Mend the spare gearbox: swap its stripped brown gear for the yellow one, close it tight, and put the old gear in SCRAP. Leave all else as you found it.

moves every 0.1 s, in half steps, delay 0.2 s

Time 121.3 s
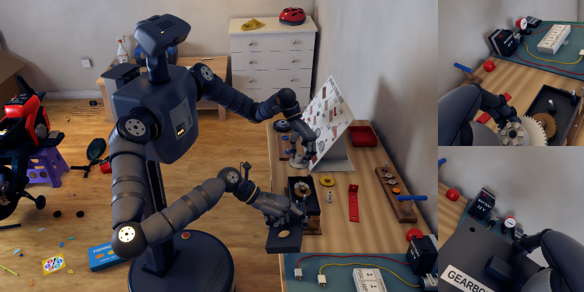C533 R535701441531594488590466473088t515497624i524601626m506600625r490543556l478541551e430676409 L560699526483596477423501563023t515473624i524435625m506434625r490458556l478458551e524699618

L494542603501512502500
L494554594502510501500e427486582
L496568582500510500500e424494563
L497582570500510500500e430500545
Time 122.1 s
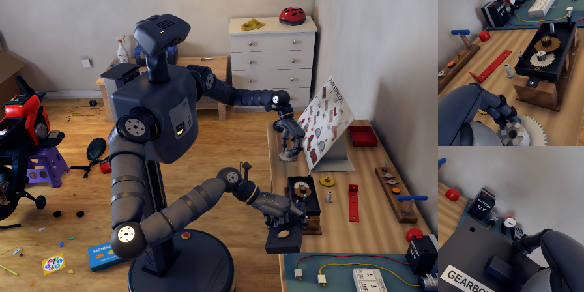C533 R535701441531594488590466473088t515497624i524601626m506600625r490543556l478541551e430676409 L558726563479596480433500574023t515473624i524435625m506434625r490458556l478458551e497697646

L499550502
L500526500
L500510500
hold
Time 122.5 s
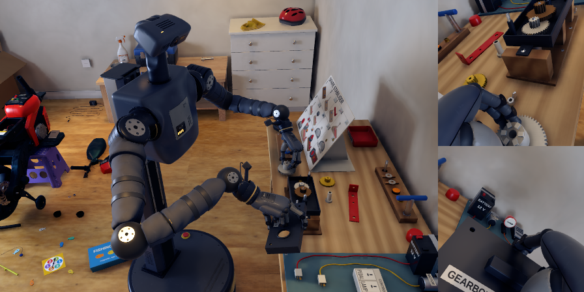C533 R535701441531594487590466473088t515497624i524601626m506600625r490543556l478541551e430676409 L558740564478596480434500575023t515473624i524435625m506434625r490458556l478458551e493701644

hold
Lt500491498i499505499m500504499
L500498500t499500500i500501500m500501500
Lt500502500i500499500m500499500
L500494500t500502500i500497500m500497500
L500482500t500503500i500496500m500496500
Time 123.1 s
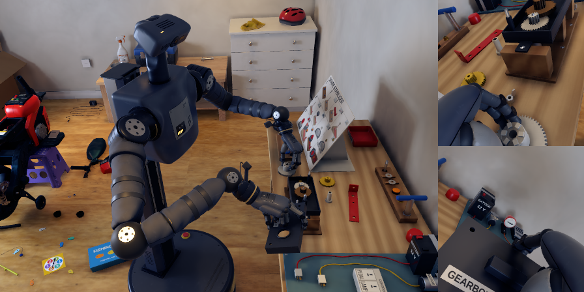C533 R535701441531594487590466473088t515497624i524601626m506600625r490543556l478541551e430676409 L558741564478596480434500575026t514475624i524434626m506434625r490458556l478458551e493701644

L501468498t500505500i500493500m500494500r500501502l500501501
L499446496t501504500r500503503l501503503
L499424491500498500500r500501506l500501504
Rt505553492i498473502 L501412477500494500500r500501504l500501503
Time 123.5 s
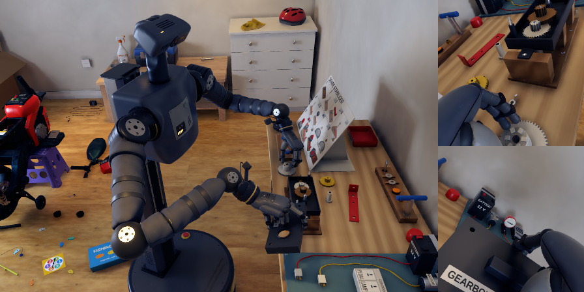C533 R535701441531594487590466473088t515497624i524601626m506600625r490543556l478541551e430676409 L558734564479596480434500575037t515479624i524428626m506428625r490459558l478460552e495698645

L502412459500492500500r500500503l500499504e548494481
L505422437500490500500r500500502l501501504e559506459
L506434420500488500500r500500502l501501504e566512441
L507450408500488500500r500500502e568518427
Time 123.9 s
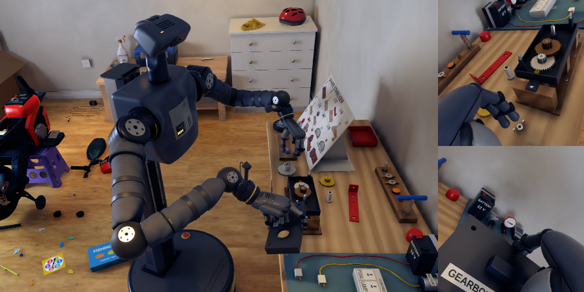C533 R535701441531594487590466473087t517497624i523600625m506599625r490543556l478541551e431676409 L558716555480596479429500571038t515480624i524427626m506427625r490460563l478460557e505697642

L507462404500488500500r500500502e566522414
Rt502553493i499475503 L508470400500488500500r500500502
L508476398498486499500
L508482398498488499500
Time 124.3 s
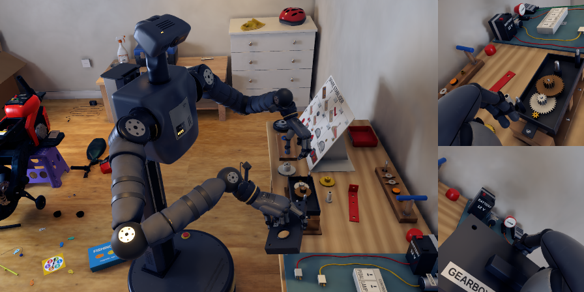C533 R535701441531594487590466473088t517497624i523601625m506600625r490543556l478541551e431676409 L560707534482596478423500564039t515480624i524427626m506427625r490460565l479461559e519701623

Rt501553492 L508490400500490500500
L506502406500490500500
L506514420
L503528449499496498500
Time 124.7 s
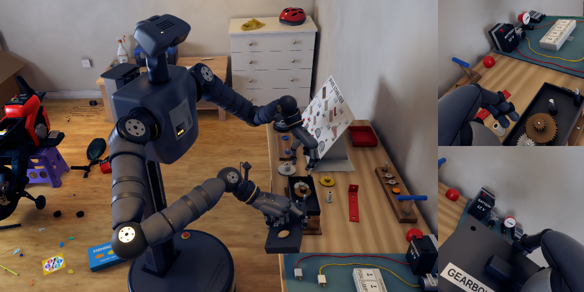C533 R535701441531594487590466473088t517498624i523601625m506600625r490543556l478541551e431676409 L562705512483596476418500557039t515480624i524427626m506427625r490460566l479461559e527703602

R499498502501498498500t501552493i499473503 L501538477
L500526494498498499500
R499498502500500500500 L500510500
hold
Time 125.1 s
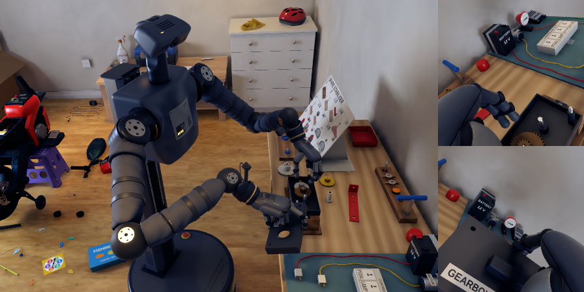C533 R535701441532594488590466474088t516498624i524601625m506600625r490543556l478541551e430676409 L562711505484596476417501556039t515480624i524427626m506427625r490460566l479461559e526705597

hold
hold
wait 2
L499514502
L499528502502500501500
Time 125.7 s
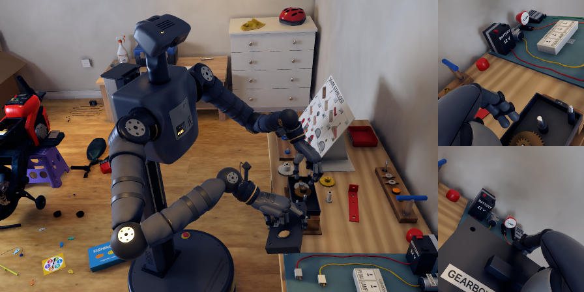C533 R535701441532594488590466473088t516498624i524601625m506600625r490543556l478541551e430676409 L562711505485596475417501555039t515480624i524427626m506427625r490460566l479461559e526705597

L500536500
L500538500
L499534502
L499526502
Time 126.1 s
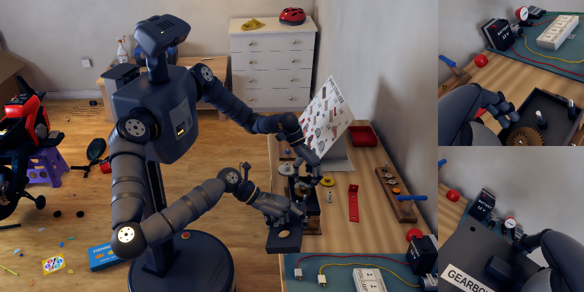C533 R535701441532594488590466473088t516498624i524601625m506600625r490543556l478541551e430676409 L562717505484596476417500555039t515480624i524427626m506427625r490460566l479461559e523707598

Rt501552493 L500516500
hold
hold
hold
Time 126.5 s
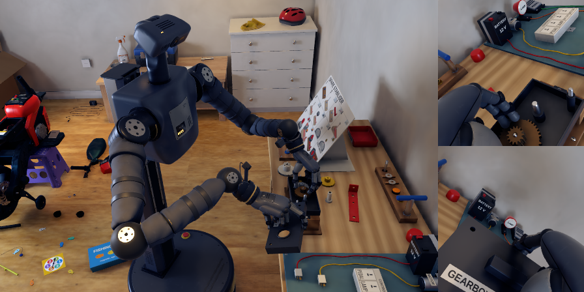C533 R535701441532594488590466473088t515498624i524601625m506600625r490543556l478541551e430676409 L562722505484596476417500555039t515480624i524427626m506427625r490460566l479461559e521708599

Lt500495500i500506500m500505500
hold
Lt500495500i500506500
Lt500496500i500506500m500505500
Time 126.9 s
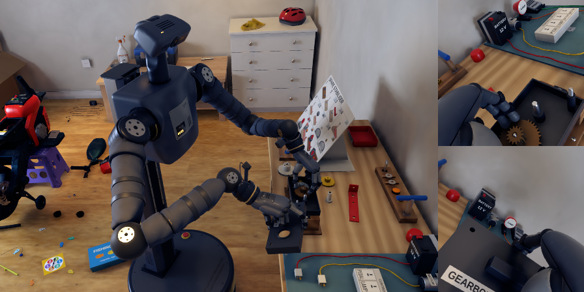C533 R535701441532594488590466473088t514498624i524601625m506600625r490543556l478541551e430676409 L562722505484596476417500555034t515478624i524429626m506429625r490460566l479461559e521708599

Lt500496500i500506500
Lt500496500i500506500m500505500
Rt504552493 Lt499496500i500506500m500505500
Lt499495500i500506500m500505500
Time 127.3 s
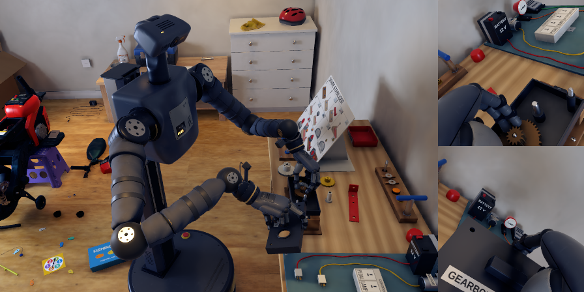C533 R535701441532594488590466473088t514498624i524601625m506600625r490543556l478541551e430676409 L562722505484596476417500555022t516473624i524437626m506435625r490460566l479461559e521708599

Lm501500500
L499500502499500502500t500499500i499503499m501500500
Lt501494498i499505498m500502499r500500499l500500499
Lt502488496i498508497m499506498r500500497l500500498
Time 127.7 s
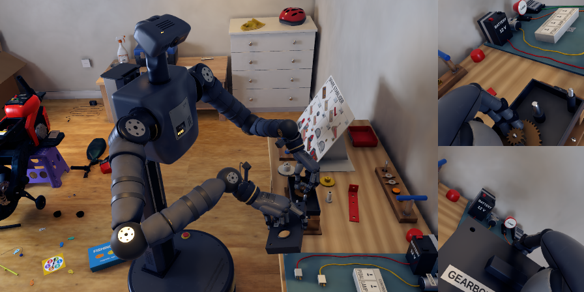C533 R535701441532594488590466473088t515498624i524601625m506600625r490543556l478541551e430676409 L562722505484596476417500555015t514470625i525441626m506438625r490460566l479461559e522708599

L500500500t502486496i498509497m499506498l501500497
Lt502489497i498508497m500504498r500500497
L500494500t501491498m500503499r500500497l501499497
L500486500r500500497
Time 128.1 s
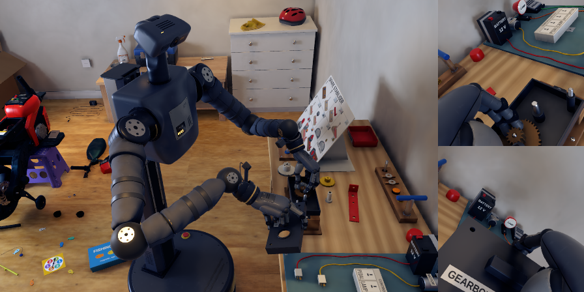C533 R535701441532594488590466473088t515498624i524601625m506600625r490543556l478541551e430676409 L562722505483596476417500555012t515468624i524441626m506440625r490460563l479461557e521708599

L500474500r500500497l500500498
L499462502r500500497l500500498
L499454502
L500454500
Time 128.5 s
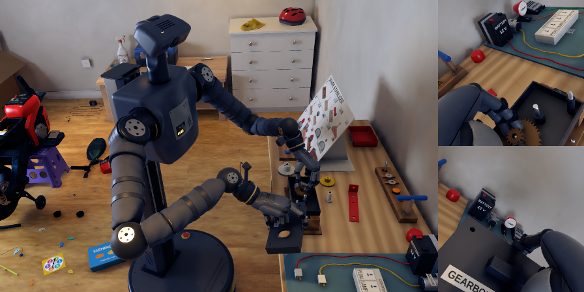C533 R535701441532594488590466473088t515498624i524601625m506600625r490543556l478541551e430676409 L562718505484596476417500555013t514469624i524442626m506440625r491460560l479461554e523707598

L498466499t502490497i499507498r499499498l500499498
L498484499
hold
Lr500498499l500499499
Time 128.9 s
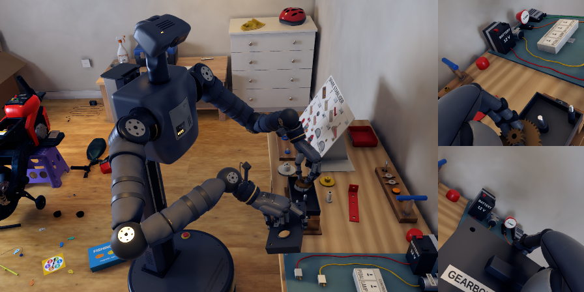C533 R535701441532594488590466473088t515498624i524601625m506600625r490543556l478541551e430676409 L562710505484596476417500555013t514469624i524442626m506440625r490460557l479460552e526705596

hold
hold
L515482507500486500500
L529466513500474500500
L537464516501468498500
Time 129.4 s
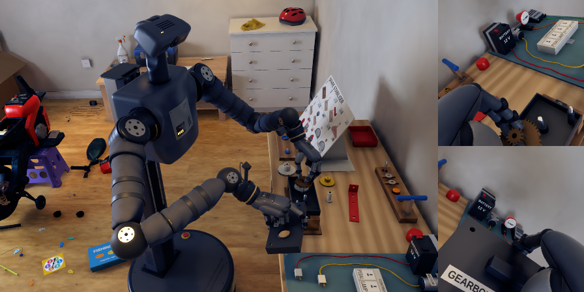C533 R535701441532594488590466473088t515498624i524601625m506600625r490543556l478541551e430676409 L562710505484596476416499554013t515468624i524442626m506440625r490458556l478459551e527704596

Rt505552493m499473498 L538472518502464499500
L536480517502462501500
L536484517500462500500
L535490517500464500500
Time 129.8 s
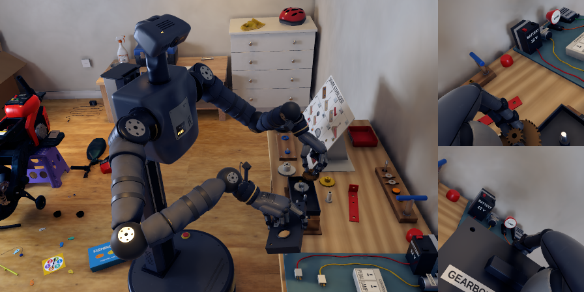C533 R535701441532594488590466473088t516498624i524601625m506600626r490543556l478541551e430676409 L571703509491596473405500532013t515468624i524442626m506440625r490458556l478459551e529702592

L533494516500464500500
Rt502553493 L533496516502464499500
L533498516502464499500
L531502516502464501500
